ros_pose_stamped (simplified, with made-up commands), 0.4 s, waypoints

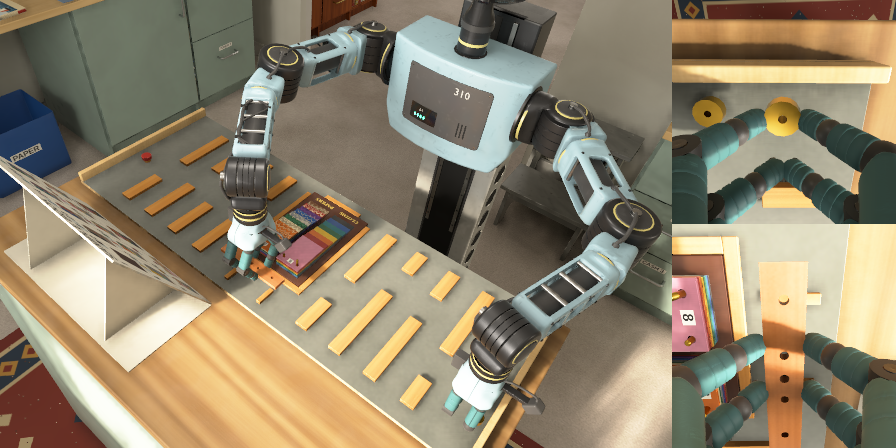R 601 -102 72, 0 0 -100, 100 0 0, 21, tips 18 -18 130, 19 19 131, -19 19 131, -19 -18 130. L 580 360 55, 0 0 -100, 100 0 0, 17, tips 19 15 131, 19 -18 131, -19 -6 128, -19 6 127. Base. Camera 1046 395 862, -57 -40 -71, -62 78 6
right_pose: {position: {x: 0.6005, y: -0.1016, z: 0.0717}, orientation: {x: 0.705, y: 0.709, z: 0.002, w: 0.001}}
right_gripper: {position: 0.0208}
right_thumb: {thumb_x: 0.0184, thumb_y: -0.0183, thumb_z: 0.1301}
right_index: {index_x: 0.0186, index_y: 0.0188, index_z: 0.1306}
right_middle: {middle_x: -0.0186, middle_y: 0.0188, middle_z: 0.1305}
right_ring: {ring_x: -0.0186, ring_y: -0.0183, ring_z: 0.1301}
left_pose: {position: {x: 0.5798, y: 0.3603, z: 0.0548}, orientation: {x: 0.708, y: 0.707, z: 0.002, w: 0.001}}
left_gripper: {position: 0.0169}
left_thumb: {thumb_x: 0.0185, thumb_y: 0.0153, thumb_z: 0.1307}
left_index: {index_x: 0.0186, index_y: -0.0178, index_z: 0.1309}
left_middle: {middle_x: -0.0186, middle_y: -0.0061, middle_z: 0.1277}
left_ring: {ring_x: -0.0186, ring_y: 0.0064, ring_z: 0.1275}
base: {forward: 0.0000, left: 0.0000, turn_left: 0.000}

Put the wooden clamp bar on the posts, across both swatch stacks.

right_pose: {position: {x: 0.5518, y: -0.0983, z: 0.0822}, orientation: {x: 0.705, y: 0.709, z: 0.001, w: -0.001}}
right_gripper: {position: 0.0064}
right_thumb: {thumb_x: 0.0184, thumb_y: -0.0100, thumb_z: 0.1271}
right_index: {index_x: 0.0186, index_y: 0.0044, index_z: 0.1254}
right_middle: {middle_x: -0.0186, middle_y: 0.0047, middle_z: 0.1255}
right_ring: {ring_x: -0.0186, ring_y: -0.0050, ring_z: 0.1249}
left_pose: {position: {x: 0.5792, y: 0.3603, z: 0.0814}, orientation: {x: 0.708, y: 0.707, z: 0.002, w: 0.000}}
left_gripper: {position: 0.0019}
left_thumb: {thumb_x: 0.0185, thumb_y: 0.0053, thumb_z: 0.1277}
left_index: {index_x: 0.0186, index_y: -0.0018, index_z: 0.1249}
left_middle: {middle_x: -0.0186, middle_y: -0.0021, middle_z: 0.1257}
left_ring: {ring_x: -0.0186, ring_y: 0.0023, ring_z: 0.1255}
